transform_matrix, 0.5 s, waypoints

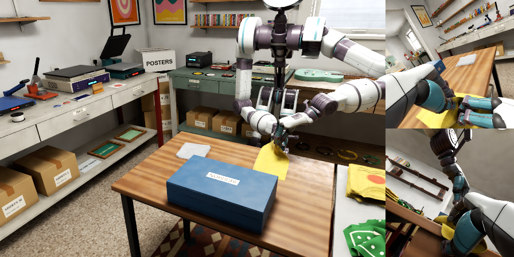R 637 156 801, 87 14 -47, 48 -1 88, 50, tips 21 23 153, 30 93 155, 6 93 154. L 683 152 880, 8 -28 -96, -68 69 -26, 0, tips 23 -51 154, 33 -66 156, 6 -60 154. Base. Camera 1824 294 1456, -80 -42 -42, -45 89 -2
right matrix: -0.120 0.476 0.871 0.637 0.990 -0.005 0.139 0.156 0.071 0.879 -0.471 0.801; gripper: 0.050; thumb: 0.021 0.023 0.153; index: 0.030 0.093 0.155; middle: 0.006 0.093 0.154
left matrix: -0.733 -0.675 0.080 0.683 -0.667 0.691 -0.281 0.152 0.135 -0.259 -0.956 0.880; gripper: 0.000; thumb: 0.023 -0.051 0.154; index: 0.033 -0.066 0.156; middle: 0.006 -0.060 0.154
base: 0.000 0.000 0.000

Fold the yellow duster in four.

right matrix: -0.120 0.475 0.872 0.627 0.990 -0.005 0.139 0.156 0.070 0.880 -0.470 0.823; gripper: 0.049; thumb: 0.022 0.022 0.153
left matrix: -0.732 -0.677 0.075 0.683 -0.667 0.691 -0.277 0.152 0.135 -0.253 -0.958 0.880; thumb: 0.024 -0.079 0.143; index: 0.029 -0.046 0.148; middle: 0.007 -0.055 0.151
